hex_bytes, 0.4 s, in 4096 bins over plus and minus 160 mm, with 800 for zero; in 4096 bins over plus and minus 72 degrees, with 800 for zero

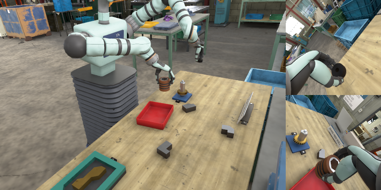R 78 429 892, 0 100 0, 97 0 -24, 44, tips 13 10 105, 18 68 105, 3 67 105. L 313 427 1186, 0 100 0, -66 0 -75, 31, tips 13 -16 104, 18 -62 105, 3 -59 105. Base. Camera 594, -3 48 87, 100 6 0

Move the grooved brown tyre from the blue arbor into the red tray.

4F8678A2D800800800A228008008008008008008008008007FF8067FE800800800CD0800800800800800800800800800800800800
